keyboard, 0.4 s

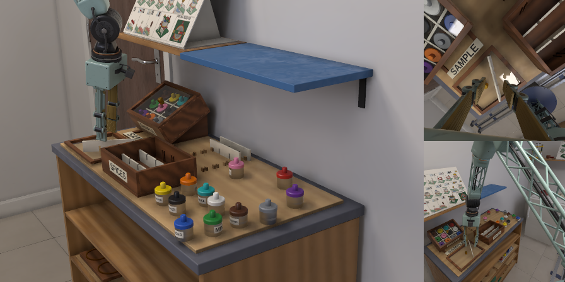R -351 567 1795, -12 98 16, -33 11 -94, 55. Base. Camera 1480, -1 33 95, 100 4 0

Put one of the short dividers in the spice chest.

> f4 w4 k6 q17 l6 x35
